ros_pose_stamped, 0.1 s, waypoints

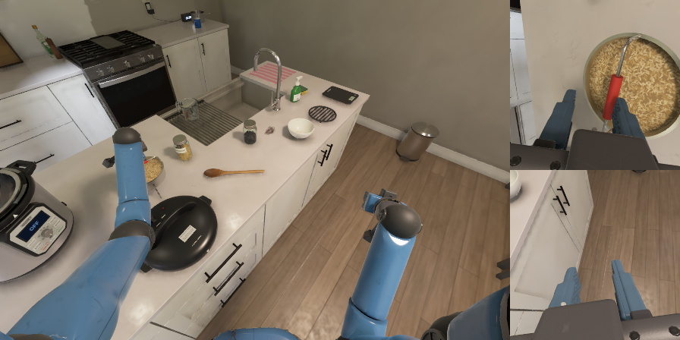R 480 -405 1144, 69 -32 -65, -42 -91 0, 40. L 744 456 1105, 47 37 -81, -64 -49 -59, 46. Base. Head -2 48. Camera 109 -3 1715, 67 -3 -75, -4 -100 0
right_pose: {position: {x: 0.4804, y: -0.4051, z: 1.1444}, orientation: {x: 0.885, y: -0.198, z: 0.411, w: 0.090}}
right_gripper: {position: 0.0404}
left_pose: {position: {x: 0.7435, y: 0.4557, z: 1.1047}, orientation: {x: -0.854, y: 0.417, z: -0.136, w: 0.281}}
left_gripper: {position: 0.0462}
base: {forward: 0.0000, left: 0.0000, turn_left: 0.000}
head: {pan: -0.041, tilt: 0.840}

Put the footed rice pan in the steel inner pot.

right_pose: {position: {x: 0.4810, y: -0.4053, z: 1.1444}, orientation: {x: 0.884, y: -0.197, z: 0.415, w: 0.088}}
right_gripper: {position: 0.0413}
left_pose: {position: {x: 0.7434, y: 0.4558, z: 1.1044}, orientation: {x: -0.854, y: 0.417, z: -0.136, w: 0.280}}
base: {forward: -0.0003, left: -0.0002, turn_left: 0.000}
